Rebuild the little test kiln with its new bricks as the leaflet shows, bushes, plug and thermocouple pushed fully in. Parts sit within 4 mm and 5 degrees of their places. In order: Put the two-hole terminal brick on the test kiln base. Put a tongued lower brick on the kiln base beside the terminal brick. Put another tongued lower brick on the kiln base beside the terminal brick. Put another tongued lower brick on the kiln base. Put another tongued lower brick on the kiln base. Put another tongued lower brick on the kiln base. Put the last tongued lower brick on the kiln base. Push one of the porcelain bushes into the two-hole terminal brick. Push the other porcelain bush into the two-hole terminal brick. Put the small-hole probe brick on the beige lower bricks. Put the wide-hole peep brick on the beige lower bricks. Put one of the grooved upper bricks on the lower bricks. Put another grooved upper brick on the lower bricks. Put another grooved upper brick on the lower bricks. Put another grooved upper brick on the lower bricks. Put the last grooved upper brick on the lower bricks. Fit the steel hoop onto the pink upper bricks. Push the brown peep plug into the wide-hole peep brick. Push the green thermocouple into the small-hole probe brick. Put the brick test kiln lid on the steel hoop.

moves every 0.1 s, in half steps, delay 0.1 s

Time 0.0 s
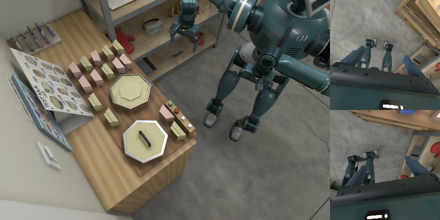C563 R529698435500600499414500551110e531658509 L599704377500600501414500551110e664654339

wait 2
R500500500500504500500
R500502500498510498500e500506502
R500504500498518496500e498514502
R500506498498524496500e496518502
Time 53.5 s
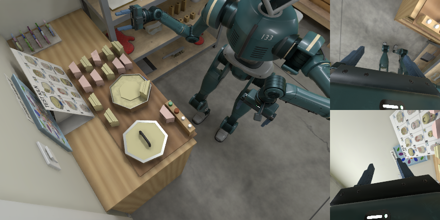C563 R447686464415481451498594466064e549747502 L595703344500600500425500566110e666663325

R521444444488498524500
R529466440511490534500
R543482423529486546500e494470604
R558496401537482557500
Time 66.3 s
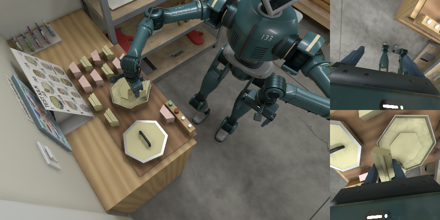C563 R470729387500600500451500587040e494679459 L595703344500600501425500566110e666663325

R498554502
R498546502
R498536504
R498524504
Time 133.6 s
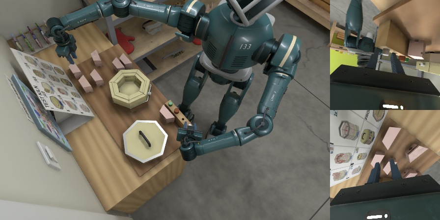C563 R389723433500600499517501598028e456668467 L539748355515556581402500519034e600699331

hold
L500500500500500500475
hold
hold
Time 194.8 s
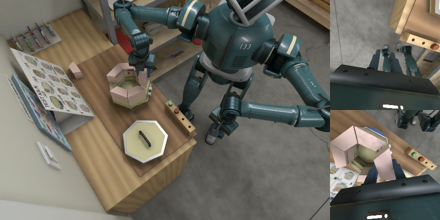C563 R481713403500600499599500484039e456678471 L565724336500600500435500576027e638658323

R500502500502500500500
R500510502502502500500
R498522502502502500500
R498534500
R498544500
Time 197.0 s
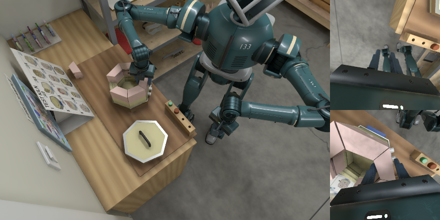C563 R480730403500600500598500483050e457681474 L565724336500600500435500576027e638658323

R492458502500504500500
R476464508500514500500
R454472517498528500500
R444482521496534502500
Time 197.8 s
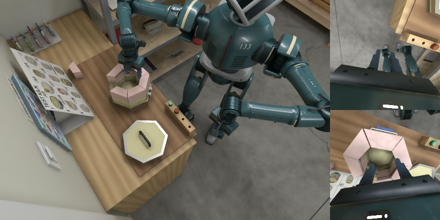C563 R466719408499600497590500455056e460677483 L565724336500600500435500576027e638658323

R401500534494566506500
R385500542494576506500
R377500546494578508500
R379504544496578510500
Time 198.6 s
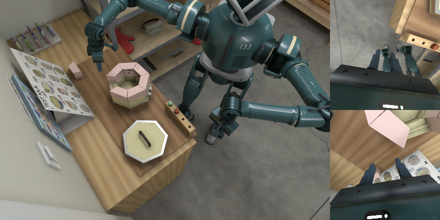C563 R422722425487599498509499400056e464674491 L565724336500600500435500576027e638658323

R389562542502572510500
R391560542502570510500
R395558542504568508500
R403556540504564508500e473532420
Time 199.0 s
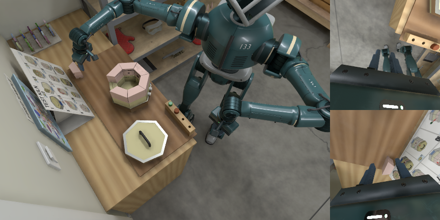C563 R395735436483598509452500412056e459681479 L565724336500600500435500576027e638658323

R416548531504554508500
R432534523504542506500
R456526515504528504500
R474516506502518504500
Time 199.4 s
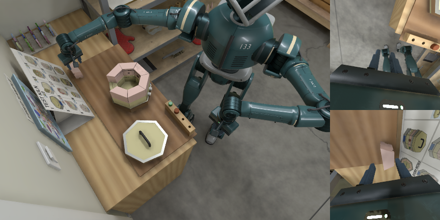C563 R380744442485597517425500434056e456685466 L565724336500600500435500576027e638658323

R488506502
R496502498
hold
hold
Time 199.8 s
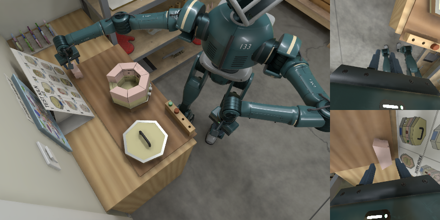C563 R377746443485597519420499440056e455686459 L565724336500600500435500576027e638658323

hold
hold
R500510500502500498500
R500522500
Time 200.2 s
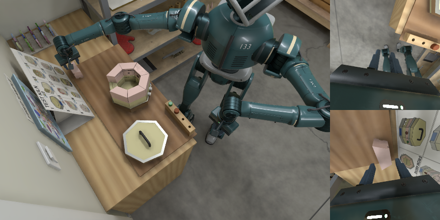C563 R377746443485597519420500440056e455686459 L565724336500600500435500576027e638658323

R498532498
R498538500
R500536500
R502528500
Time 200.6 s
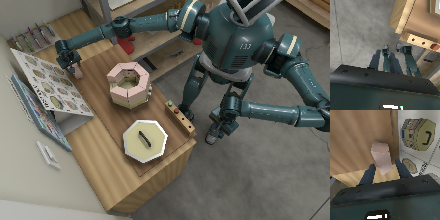C563 R377754443486597520420501440056e456690454 L565724336500600500435500576027e638658323

R500514500
R500506500
hold
R500500500500500500473
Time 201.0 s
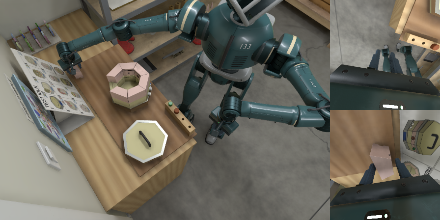C563 R377756443486597520420501440056e456691453 L565724336500600500435500576027e638658323

hold
hold
hold
hold
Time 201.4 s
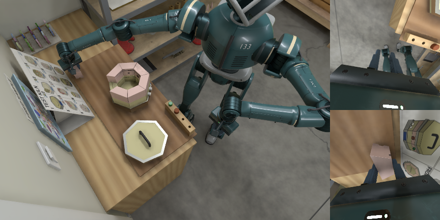C563 R377756443486597520420501440040e456691453 L565724336500600500435500576027e638658323

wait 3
R504486498
R506472494500498500500
R510466492500486500500
R518464488500472500500
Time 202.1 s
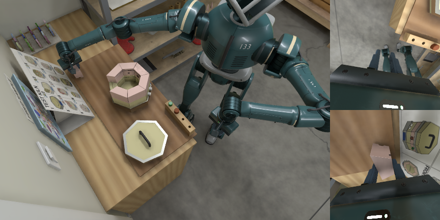C563 R377754443485597520420501440040e456689456 L565724336500600500435500576027e638658323

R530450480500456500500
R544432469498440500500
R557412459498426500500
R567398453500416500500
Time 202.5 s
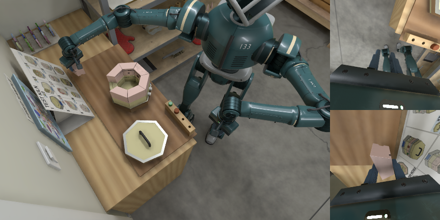C563 R383743438479597515442500418040e457684472 L565724336500600500435500576027e638658323

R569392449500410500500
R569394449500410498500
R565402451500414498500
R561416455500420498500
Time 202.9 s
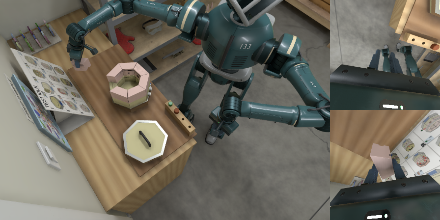C563 R397721428474596499502500400040e461677485 L565724336500600500435500576027e638658323

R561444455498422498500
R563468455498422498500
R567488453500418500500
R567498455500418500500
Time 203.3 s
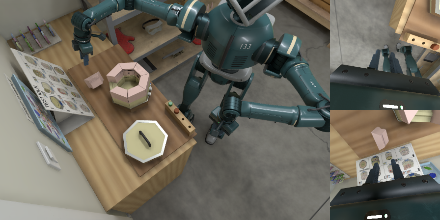C563 R411708419478596485557500418030e462675487 L565724336500600500435500576027e638658323

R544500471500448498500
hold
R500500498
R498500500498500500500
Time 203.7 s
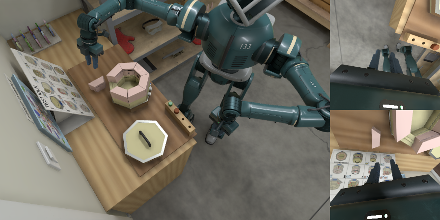C563 R420708412486597478584500446029e462674488 L565724336500600500435500576027e638658323

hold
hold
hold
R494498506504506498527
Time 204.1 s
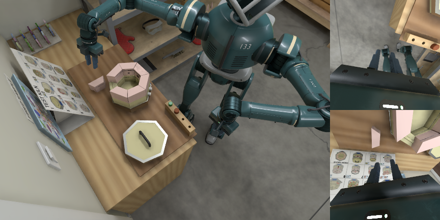C563 R420708412486596477584500446029e463674488 L565724336500600500435500576027e638658323

R490496510508514494500
R486500514512522490500
R486514516516526488500
R486546516514524488500
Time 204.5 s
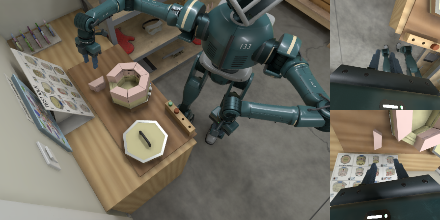C563 R418708415489598485577499436056e461676484 L565724336500600500435500576027e638658323

R488580512512520490500
R490606512510518492500
R492618510508516492500
R492612510508516492500
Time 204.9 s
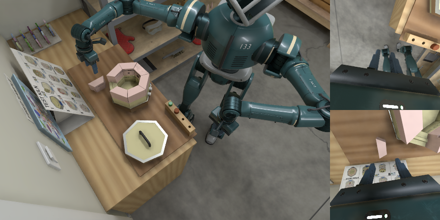C563 R415723417494600494568499426056e460678482 L565724336500600500435500576027e638658323

R494598508506514492500
R496570504504508496500
R498544502
R498520502500502500500
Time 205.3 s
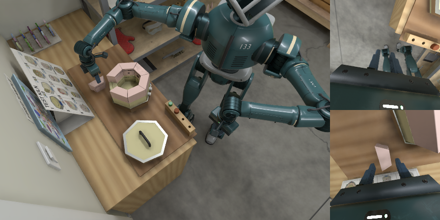C563 R414743419500600499560499420056e459681479 L565724336500600500435500576027e638658323

hold
R500500500500500500500
hold
hold
R500510498
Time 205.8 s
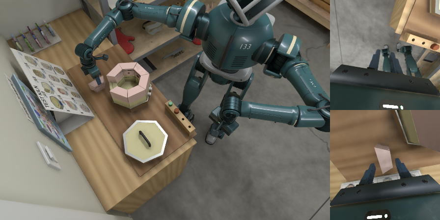C563 R414746419500600499560499420056e459682479 L565724336500600500435500576027e638658323

R502522498502500500500
R502534500
R500540500
R498538502
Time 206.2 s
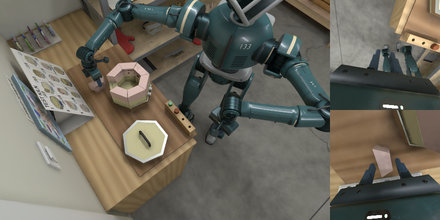C563 R414751419500600500560500420056e459683478 L565724336500600500435500576027e638658323

R500528500
R500516498
R500506500
hold
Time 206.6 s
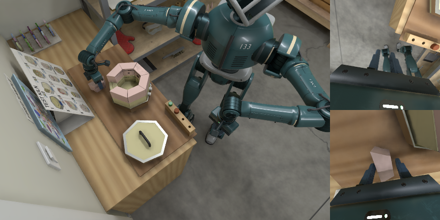C563 R414756418500600500560500420056e459685477 L565724336500600500435500576027e638658323

R500498500500500500473
hold
R500500500
hold
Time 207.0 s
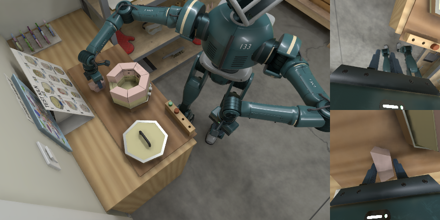C563 R414756419500600500560500420041e459685477 L565724336500600500435500576027e638658323

hold
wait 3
R500484500
R500464500
R500438498
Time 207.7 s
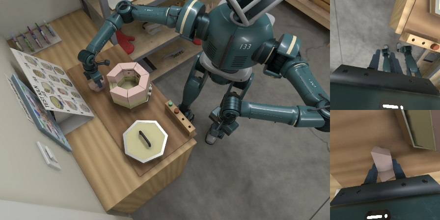C563 R414754419500600500560500420039e459685477 L565724336500600500435500576027e638658323

R504422498500498500500
R508418494500490500500
R516420488500478500500
R526408482500466500500
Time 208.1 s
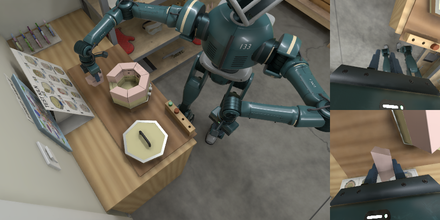C563 R416736417500600500566500425039e459681479 L565724336500600500435500576027e638658323

R532390479500458500500
R534388477500458498500
R532400477500458498500
R534430475500456500500
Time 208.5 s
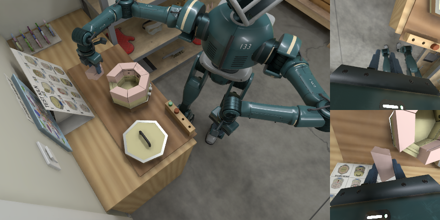C563 R422716413500600499584500445039e458679478 L565724336500600500435500576027e638658323

R538458473500450500500e494494484
R547482467500438500500e496496484
R553494463500426500500e496502484
R547500467500432498500e496504484
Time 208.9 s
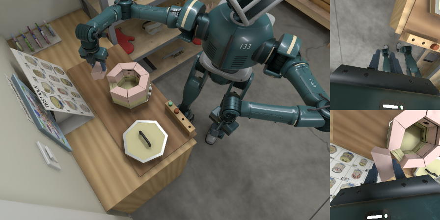C563 R432708406499600499600501491039e457679473 L565724336500600500435500576027e638658323

R534500475500446498500
R528504480500458500500
R528508480500470500500
R522516486500482500500
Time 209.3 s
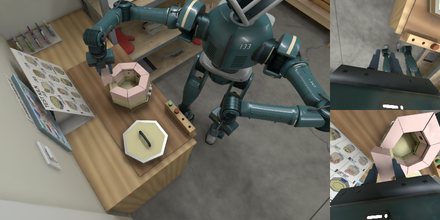C563 R438709402500600499598500522039e456679471 L565724336500600500435500576027e638658323

R510522494500492500500
R502516500
hold
hold
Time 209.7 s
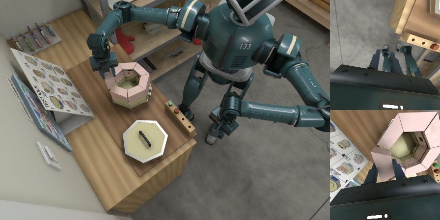C563 R440712400500600499596500528039e456680470 L565724336500600500435500576027e638658323

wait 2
R500502498
R500508498500500498500
R500522498
R500534500
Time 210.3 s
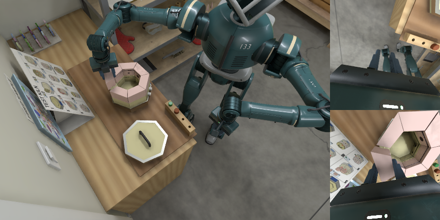C563 R440714400501600499596500528039e456680470 L565724336500600500435500576027e638658323

R500544502
R502548502
R504544500
R504534500
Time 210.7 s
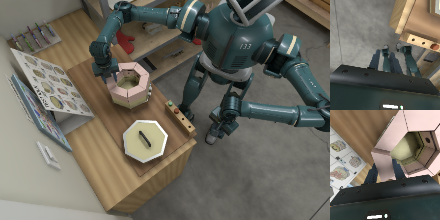C563 R440723400501600499596499527039e457681472 L565724336500600500435500576027e638658323

R504524502
R502518502
R500514500
R500512500
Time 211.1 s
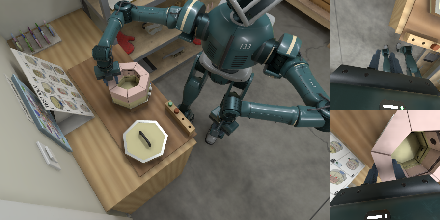C563 R441728400501600499596500527039e457682473 L565724336500600500435500576027e638658323

R502508500
hold
hold
R500502500500500500511
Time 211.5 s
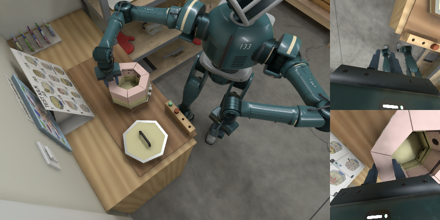C563 R441730400500600499596500527039e457682473 L565724336500600500435500576027e638658323

hold
hold
hold
R500498500
R500490500
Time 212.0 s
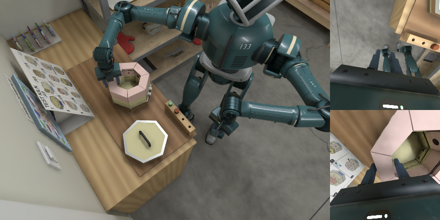C563 R441730400500600500596500528050e457682473 L565724336500600500435500576027e638658323

R500478500
R500462500
R500452500
R500458500
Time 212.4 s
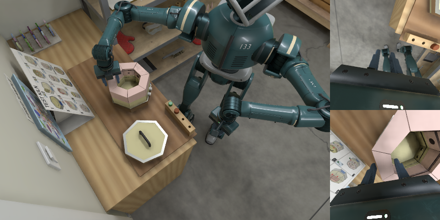C563 R441725400500600499596500528050e457682473 L565724336500600500435500576027e638658323

R500472500
R500486500
hold
hold
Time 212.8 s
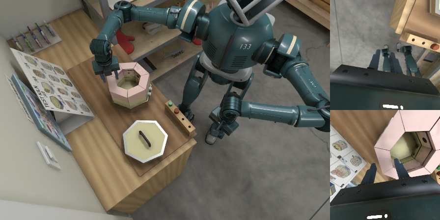C563 R441719401500600499596500528050e457681472 L565724336500600500435500576027e638658323

hold
B500500498
B500501490
B500502479
B500503468
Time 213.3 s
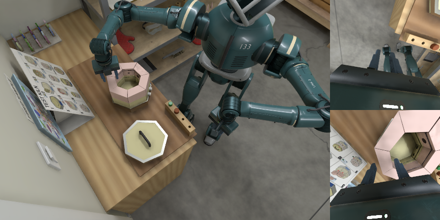C563 R441719402500600499596500527050e457681473 L564724336500600500436500577027e637658322

B500503458
B500504449
B501505440
B501506433
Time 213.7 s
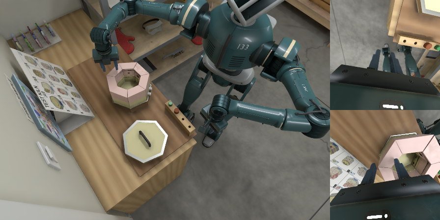C563 R439719419500600499599500515050e464681488 L553724339500600500446500584027e624658316

B501506428
B500506424
B500507420
B500507418
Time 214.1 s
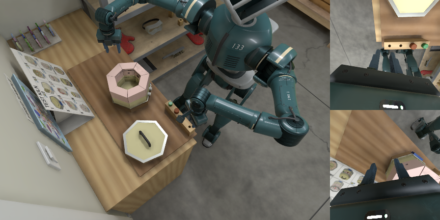C563 R441719453500600499600500491050e485681517 L533724349500600500467500595027e593658309

B501507420
B501507422
B501506426
B500506431
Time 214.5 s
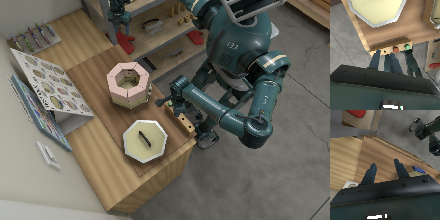C563 R450719482500600499595500470050e503681533 L518724360500600500488500599027e572658309

B500505437
B500505444
B501504453
B501503464
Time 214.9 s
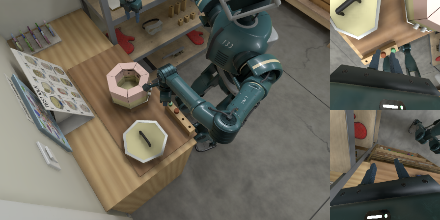C563 R463719506500600499588500453050e524681546 L507724374500600500507500600027e550658313

B500502474
B500501485
hold
hold
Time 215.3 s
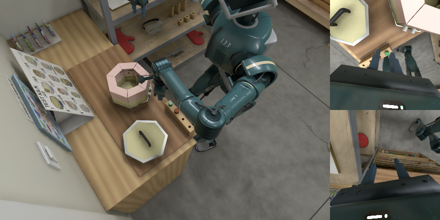C563 R470719516500600499584500446050e535681551 L503724380500600500515500599027e541658316

hold
hold
R504498482500500500490 L496498488500494500513
R507498460 L488498474500488498500
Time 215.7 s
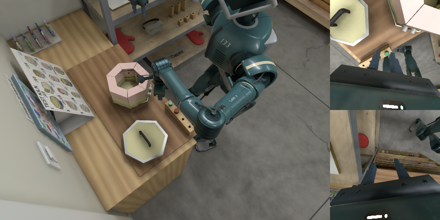C563 R470719516500600500584500446050e534681551 L503724380500600500515500599027e541658316

R513496424498498500500 L479496456500484498500
R520494392498498502500 L475496444500478498500
R524496372498498502500 L473498436500470498500
R526498364498498502500 L471500430500460496500
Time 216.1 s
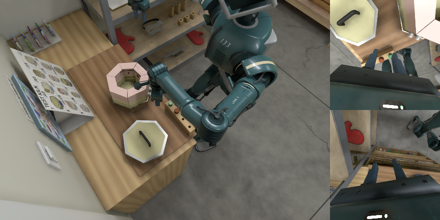C563 R473718501499600499584500446040e529683547 L499723372501600500503500600040e544659313

R526500360496496500500e429512439 L461500413500452496500
R526500360e427498431 L452502395500446496500
R526500360496498500500e429484425 L450512389500444496500
R526500360496498502500e431486413 L450524391502446496500
